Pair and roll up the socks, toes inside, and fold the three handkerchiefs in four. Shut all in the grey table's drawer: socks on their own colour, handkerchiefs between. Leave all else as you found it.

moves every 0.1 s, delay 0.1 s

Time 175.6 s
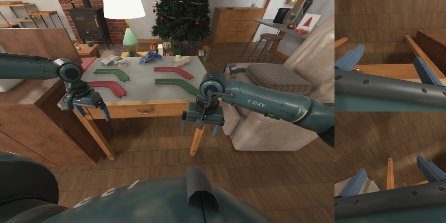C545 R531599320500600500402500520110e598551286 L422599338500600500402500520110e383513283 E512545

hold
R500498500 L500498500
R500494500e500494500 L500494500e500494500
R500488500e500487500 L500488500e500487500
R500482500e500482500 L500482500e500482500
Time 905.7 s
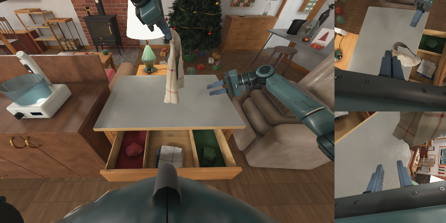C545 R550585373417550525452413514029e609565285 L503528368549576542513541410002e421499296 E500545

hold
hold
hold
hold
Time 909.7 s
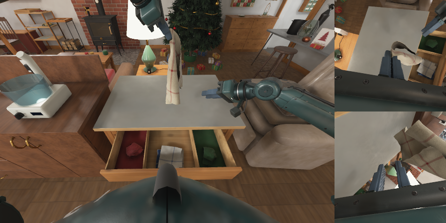C545 R540579356435551557427438472023e623560268 L503529368549576542513541410002e421499296 E500545

R489495489515500492500
R490495492514500492500
R489494494513500493500
R488494495513501493500
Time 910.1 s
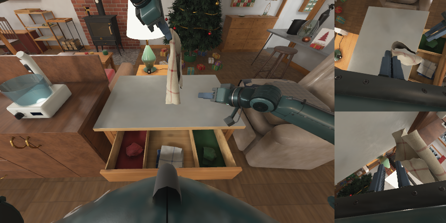C545 R535577351442544569419456460023e624562266 L503529368549576542513541410002e421499296 E500545

R488494497512501493500
R487494498512500493500
R485494498512500493500
R484493497512501493500
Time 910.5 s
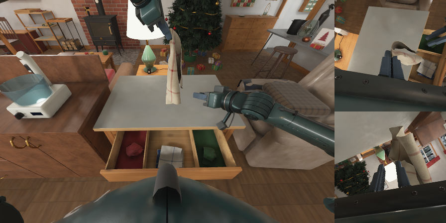C545 R530575350446537576416471455023e622566267 L503529368549576542513541410002e421499296 E500545

R484493497512501494500
R484493498511500494500
R485494498511500494500
R487495498510500495500
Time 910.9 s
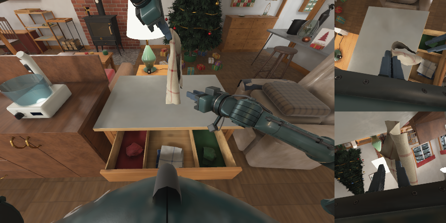C545 R523572349450528582413487452023e616572270 L503529368549576542513541410002e421499296 E500545

R488496498508501495500
R490496499506501496500e492505507
R492497499505500497500
hold
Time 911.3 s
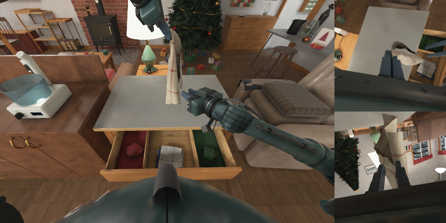C545 R518570348453521586412500452023e611577273 L503529368549576542513542410002e421499296 E500545

hold
hold
R500501505501501501500
R499502510502502501500
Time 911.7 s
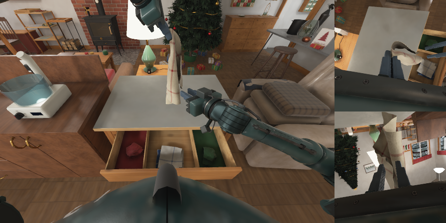C545 R517570348453521586412500452023e611577273 L503529368549576542513541410002e421499296 E500545

R498502513502502501500
R499501513502502501500
R498501512
R497502512
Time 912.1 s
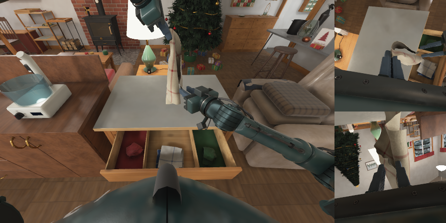C545 R517571354455518588411500454023e608580275 L503529368549576542513541410002e421499296 E500545

R496501511
R495501510
R496501509
R497501507
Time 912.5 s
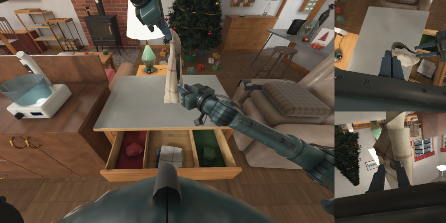C545 R515571359455517588411500454023e604580278 L503529368549576542513541410002e421499296 E500545

hold
R499500501
hold
hold
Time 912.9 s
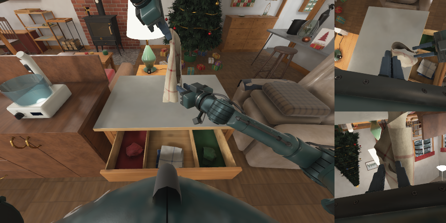C545 R514571360455518588411500454023e604581278 L503529368549576542513542410002e421499296 E500545

hold
hold
hold
hold
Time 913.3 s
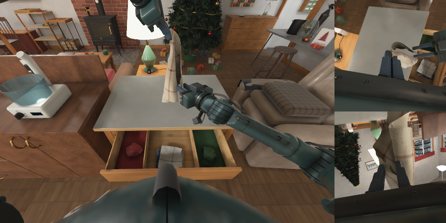C545 R514571360455518588411500454023e604581278 L503529368549576542513541410002e421499296 E500545

hold
hold
hold
hold
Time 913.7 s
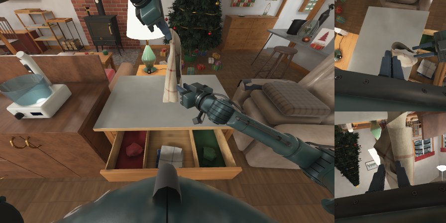C545 R514571360455518588411500454023e604581278 L503529368549576542513541410002e421499296 E500545

hold
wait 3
R500500500500500500476
hold
hold
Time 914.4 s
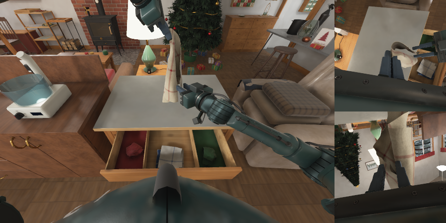C545 R514571360455518588411500454023e604581278 L503529368549576542513541410002e421499296 E500545

hold
hold
hold
hold
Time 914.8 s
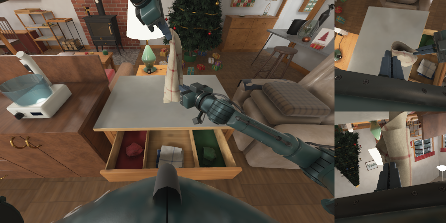C545 R514571360455518588411500454002e604581278 L503529368549576542513541410002e421499296 E500545

hold
hold
hold
hold
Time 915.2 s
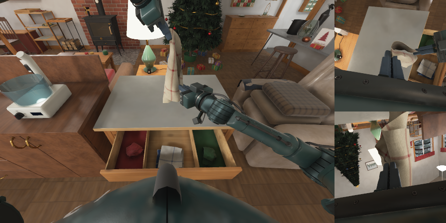C545 R514571360455518588411500454002e604581278 L503529368549576542513541410002e421499296 E500545

hold
hold
hold
hold
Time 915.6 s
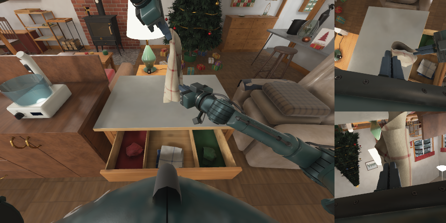C545 R514571360455518588411500454002e604581278 L503529368549576542513541410002e421499296 E500545

hold
hold
hold
hold
R502499500500498497500 L497502499
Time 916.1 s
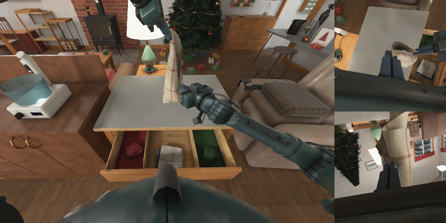C545 R514571360455518588411500454002e604581278 L503529368549576542513541410002e421499296 E500545

R505499500499496494500 L494505499500501500500
R508498500499495493500 L492507499
R508499501499494492500 L492507499500501500500
R509499501499493491500 L491507499
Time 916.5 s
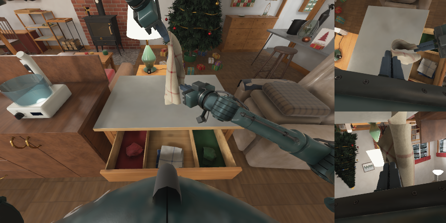C545 R517571360452522585414507449002e609573279 L500531368549576542512542410002e417500295 E500545

R510499501498492490500 L490508499500501500500
R511498501498491489500 L489510499500502501500
R511497501498491489500 L488510498e490503497
R510498501498491489500 L489510498499501500500e490502496
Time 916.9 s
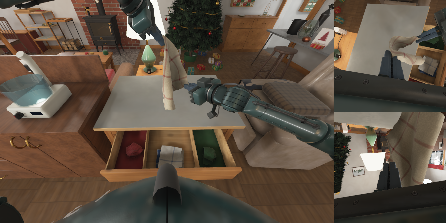C545 R520570360447530579421517440002e614565279 L497534367549576541511542410002e414502295 E500545

R510498501498491489500 L489509498500501500500
R509497501498491489500 L489511498500502500500
R508497500498492488500 L489511498
R506497500498492489500e501477504 L490511498500501500500
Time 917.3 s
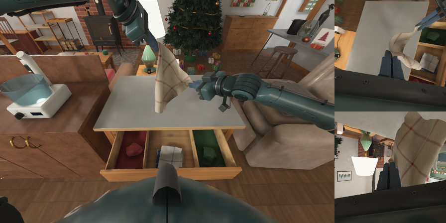C545 R525569361443541571434527430002e618553280 L492538367550577540509542410002e409504294 E500545

R505498501498491489500 L490511499500501500500
R504498502498491489500 L491512498500502500500
R503498501498492489500 L491513498
R502497501498491489500 L491514498500501501500
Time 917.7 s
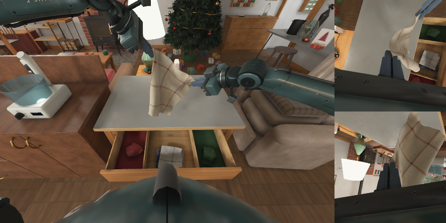C545 R527568361443554561450536421002e618544282 L487544366551576539507542409002e404508292 E500545

R502496502498491489500 L491515498500501501500
R502496503498491488500 L491517497500502500500
R502496503498490488500 L490517498
R501496503499490488500 L491517498500501500500
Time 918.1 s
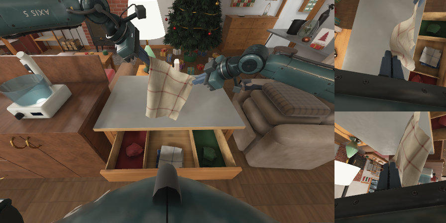C545 R528566362445566552468541415002e614539286 L483551365552577538505542410002e400511291 E500545

R502496503499491488500 L492517497500502501500
R502496503498492489500 L493516497
R501496503498492490500 L492515498500501500500
R501497503499493491500 L493514498
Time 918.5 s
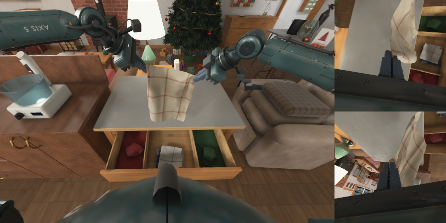C545 R529565363450574545485543411002e611537289 L480557364552577538503542409002e398514291 E500545

R501497503499494492500 L495512498500501500500
R501498502499495493500 L496510498
R501498501499496495500 L496508499
L498504500500501500500
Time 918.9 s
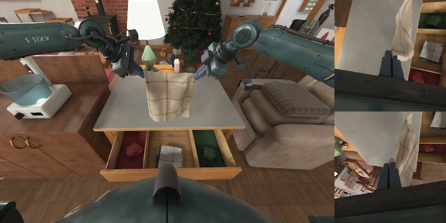C545 R529563365456581539499543409002e607534293 L477563363552577537502543410002e395517290 E500545

R500500500500499499500 L499501500
L500500500
R500500500
hold
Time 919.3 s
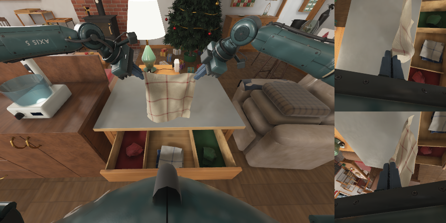C545 R529563365457582537502542409002e606533293 L477564363553577537501543410002e395518290 E500545

hold
hold
hold
hold
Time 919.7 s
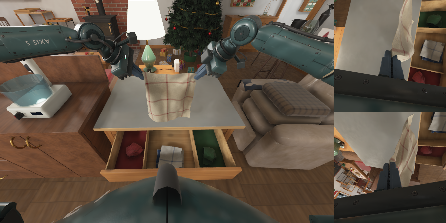C545 R529563365457582538502542409002e606533293 L477564363553577537501543410002e395518290 E500545

hold
hold
hold
hold
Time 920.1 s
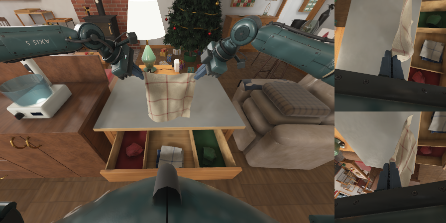C545 R529563365457582538502542409002e606533293 L477564363553577537501543410002e395518290 E500545

hold
hold
hold
hold
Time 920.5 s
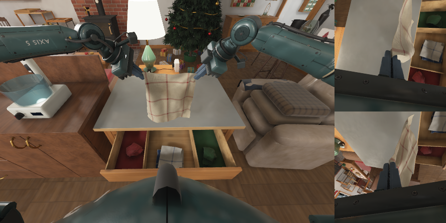C545 R529563365457582538502542409002e606533293 L477564363553577537501543410002e395518290 E500545

hold
hold
hold
hold
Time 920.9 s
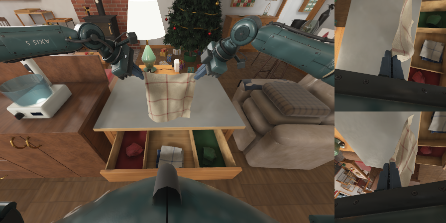C545 R529563365457582538502542409002e606533293 L477564363553577537501543410002e395518290 E500545

hold
R500502501500501499500 L499502500499499503500
R501504501499501498500 L498504500499497507500
R501505501498501496500 L497505501498496510500e512484503
R501505501498502496500 L496506501498495511500
